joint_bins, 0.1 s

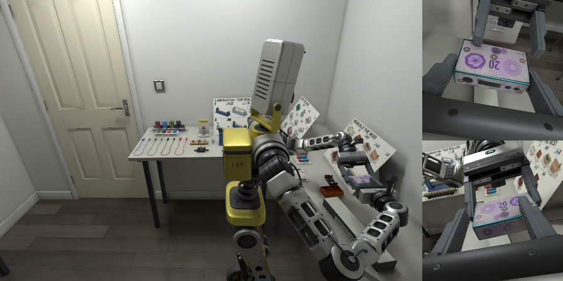R joints 41 56 -49 106 143 -50 99, 416 -85 268, 2 99 -11, 100 -2 4, 67. L joints 41 22 -37 105 -95 67 -41, 431 -44 248, 3 -91 -42, -100 0 -8, 90. Torso joints 470. Base. Camera -112 -899 868, -6 89 -45, 100 4 -4

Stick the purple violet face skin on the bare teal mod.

128 128 128 128 128 128 128 155 128 128 128 128 128 128 128 116 128 128 128 128
